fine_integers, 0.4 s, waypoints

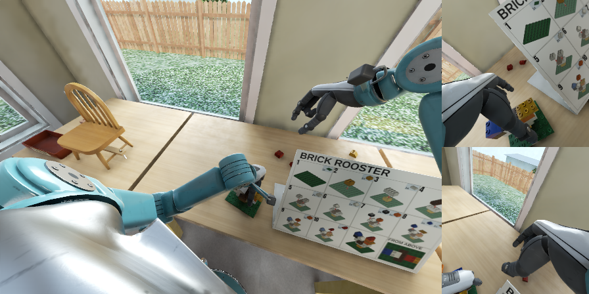R 540 67 346, -22 31 -93, 82 57 0, 27, tips 15 18 125, 16 75 126, 6 43 74. L 430 95 110, -3 -16 -99, -99 -9 4, 68, tips 16 9 124, 15 -105 124, 7 -43 74. Base. Head 36 46. Camera 156 47 585, 56 41 -72, 59 -81 0
54034,6685,34591,-12921,-24732,-2479,2657,1481,1775,12466,1563,7516,12563,641,4348,7428,43007,9459,11036,22165,-20192,1314,6813,1589,918,12385,1531,-10483,12381,658,-4308,7403,0,0,0,6289,8046

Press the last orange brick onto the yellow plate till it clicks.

53995,6712,34535,-13121,-24641,-2528,2736,1463,1781,12467,1566,7520,12561,642,4380,7353,43037,9589,11938,22165,-20192,1316,7075,1503,1210,12327,1551,-10538,12437,656,-4305,7412,29,7,3,6286,8046
